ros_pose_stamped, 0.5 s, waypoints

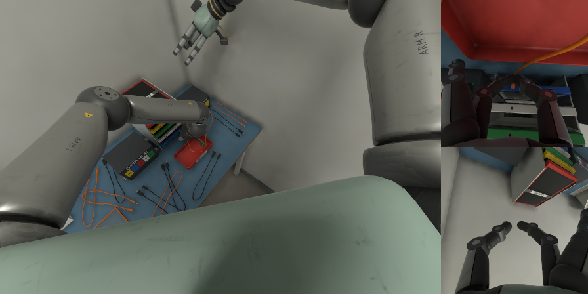R 755 -12 423, 25 67 -70, -94 35 -1, 9, tips 0 -14 145, 23 103 129, 0 12 147, -23 102 129. L 605 85 47, 45 33 -83, -61 79 -1, 0, tips 0 7 144, 23 -86 142, 0 -4 146, -23 -82 143. Base. Camera 117 -16 756, 47 -9 -88, -19 -98 0
right_pose: {position: {x: 0.7550, y: -0.0121, z: 0.4235}, orientation: {x: -0.528, y: 0.755, z: 0.219, w: 0.320}}
right_gripper: {position: 0.0087}
right_thumb: {thumb_x: 0.0000, thumb_y: -0.0140, thumb_z: 0.1447}
right_index: {index_x: 0.0230, index_y: 0.1027, index_z: 0.1287}
right_middle: {middle_x: 0.0000, middle_y: 0.0124, middle_z: 0.1466}
right_ring: {ring_x: -0.0230, ring_y: 0.1025, ring_z: 0.1292}
left_pose: {position: {x: 0.6051, y: 0.0845, z: 0.0469}, orientation: {x: -0.308, y: 0.906, z: 0.091, w: 0.277}}
left_gripper: {position: 0.0000}
left_thumb: {thumb_x: 0.0000, thumb_y: 0.0070, thumb_z: 0.1444}
left_index: {index_x: 0.0230, index_y: -0.0862, index_z: 0.1417}
left_middle: {middle_x: 0.0000, middle_y: -0.0044, middle_z: 0.1457}
left_ring: {ring_x: -0.0230, ring_y: -0.0822, ring_z: 0.1434}
base: {forward: 0.0000, left: 0.0000, turn_left: 0.000}

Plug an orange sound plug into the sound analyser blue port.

right_pose: {position: {x: 0.7572, y: -0.0111, z: 0.4223}, orientation: {x: -0.528, y: 0.756, z: 0.219, w: 0.319}}
right_gripper: {position: 0.0094}
right_thumb: {thumb_x: 0.0000, thumb_y: -0.0136, thumb_z: 0.1447}
right_index: {index_x: 0.0230, index_y: 0.1027, index_z: 0.1286}
right_middle: {middle_x: 0.0000, middle_y: 0.0125, middle_z: 0.1462}
right_ring: {ring_x: -0.0230, ring_y: 0.1026, ring_z: 0.1290}
left_pose: {position: {x: 0.6038, y: 0.0828, z: 0.0480}, orientation: {x: -0.312, y: 0.902, z: 0.096, w: 0.284}}
left_thumb: {thumb_x: 0.0000, thumb_y: -0.0083, thumb_z: 0.1361}
left_index: {index_x: 0.0230, index_y: -0.0866, index_z: 0.1415}
left_middle: {middle_x: 0.0000, middle_y: 0.0191, middle_z: 0.1318}
left_ring: {ring_x: -0.0230, ring_y: -0.0777, ring_z: 0.1454}
base: {forward: 0.0007, left: 0.0006, turn_left: 0.002}
